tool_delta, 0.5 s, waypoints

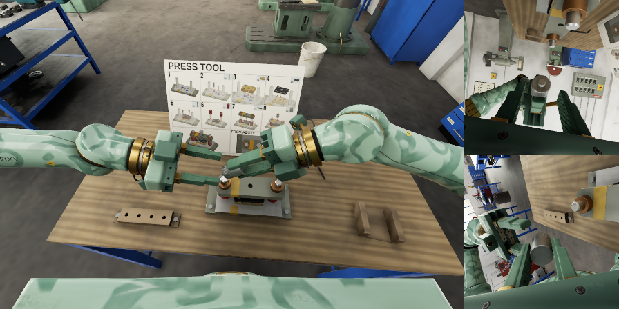R 13 326 201, -86 51 1, 51 86 1, 29. L -37 327 203, 96 29 0, 3 -8 100, 47. Base. Head 0 54. Camera 551, 0 81 59, 100 0 0

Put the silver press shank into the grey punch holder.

R505511500484495441471 L525511425501530579500 B500500500
